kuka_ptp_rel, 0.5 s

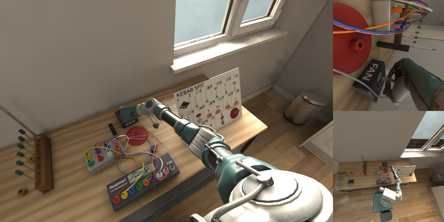R joints 36 22 -33 54 92 -39 -135, 714 -125 74, 80 6 -60, -8 100 -1, 2, tips 17 34 107, 19 56 108, 7 45 63, -10 43 55, -22 42 50. Torso joints 782. Base. Camera 122 -43 740, 56 -33 -76, -51 -86 0

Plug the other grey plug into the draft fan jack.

PTP_REL {A1 -0.15, A2 -0.29, A3 0.21, A4 -0.55, A5 0.27, A6 0.05, A7 -0.81}
GRIP(0.4)
